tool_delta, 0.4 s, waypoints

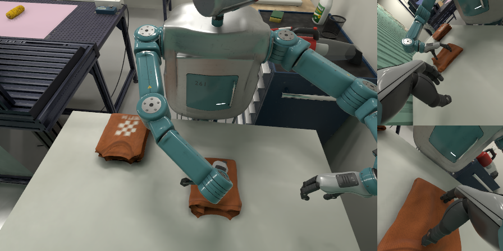R 102 712 334, 0 100 0, 40 0 92, 96, tips 15 -12 123, 21 106 124, 4 106 125. L 378 599 242, 0 100 0, 99 0 -13, 42, tips 15 -18 125, 22 -76 125, 4 -75 125. Base. Camera 751, 1 77 64, 100 -1 0

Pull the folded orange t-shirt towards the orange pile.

R500500503500500500499t500500501i500500500m500500500 L500500500500500500499t500500499m500500500 B500500500
